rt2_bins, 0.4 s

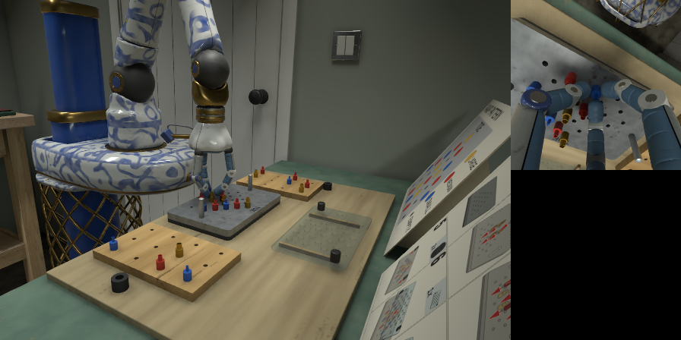R 359 -70 54, -1 0 -100, 1 100 0, 15, tips 0 -15 146, 13 8 146, -13 8 147. Base. Camera 764 -625 301, -45 85 -28, 88 48 3

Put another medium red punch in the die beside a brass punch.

0 147 153 156 128 128 128 220 128 125 128 130 129 128 126 129 128 128 128 128
